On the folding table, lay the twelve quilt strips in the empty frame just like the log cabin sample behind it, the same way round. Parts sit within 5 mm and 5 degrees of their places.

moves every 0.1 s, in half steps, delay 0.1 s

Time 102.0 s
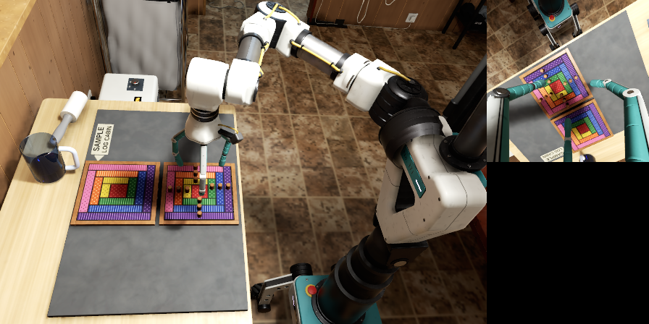C550 R498695401500600499418500443111t500438700i553531700m447531700e537638482

hold
R502496499
hold
hold
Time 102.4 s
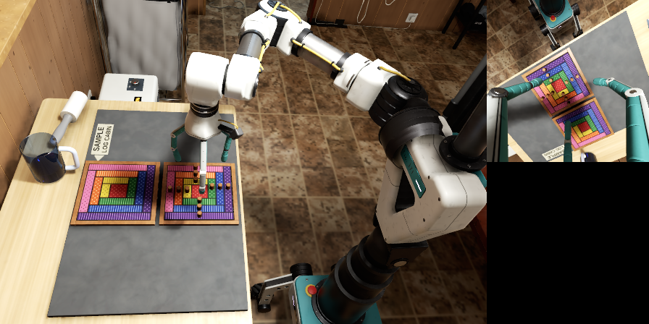C550 R498694402500600500418500443120t500434700i558533700m443533699e537637483

hold
hold
hold
hold
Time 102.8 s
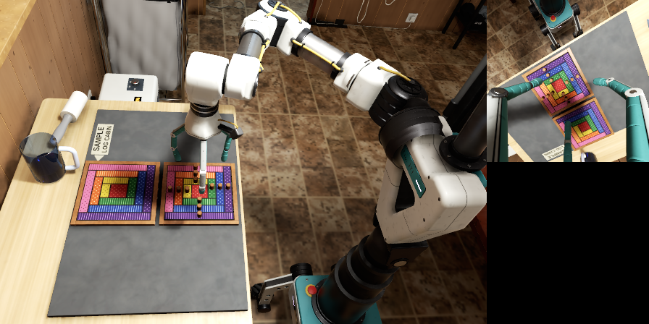C550 R498694402500600500418500443120t500434700i558533700m443533699e537637483

hold
hold
hold
hold
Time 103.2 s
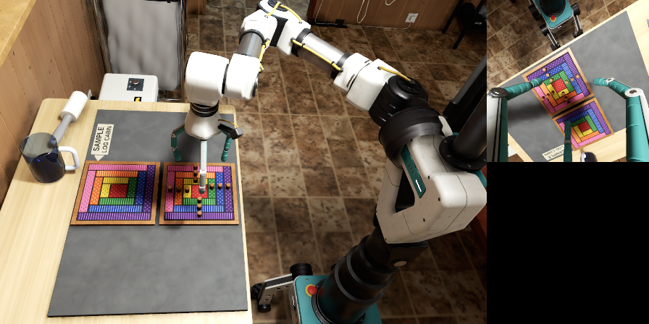C550 R498694402500600500418500443120t500434700i558533700m443533699e537637483

done
